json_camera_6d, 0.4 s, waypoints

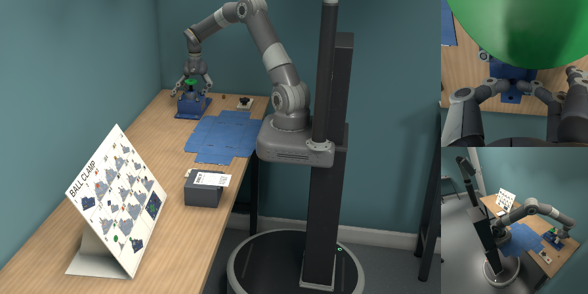R -115 -254 2475, 1 89 46, -99 -6 14, 10, tips 0 -20 158, 30 107 170, 0 14 160, -30 108 170. Base. Camera 953, -1 -89 -45
{"arm": {"position": [-0.115, -0.254, 2.475], "rotation": [-0.149, 0.452, -0.880, -0.989, -0.060, 0.137], "gripper": 0.010, "thumb": [0.000, -0.020, 0.158], "index": [0.030, 0.107, 0.170], "middle": [0.000, 0.014, 0.160], "ring": [-0.030, 0.108, 0.170]}, "base": [0.000, 0.000, 0.000]}

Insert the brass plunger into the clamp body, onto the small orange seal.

{"arm": {"position": [-0.115, -0.254, 2.475], "rotation": [-0.149, 0.452, -0.880, -0.989, -0.060, 0.137], "gripper": 0.018, "thumb": [0.000, -0.023, 0.158], "index": [0.030, 0.124, 0.158], "middle": [0.000, 0.019, 0.160], "ring": [-0.030, 0.123, 0.159]}, "base": [0.000, 0.000, 0.000]}
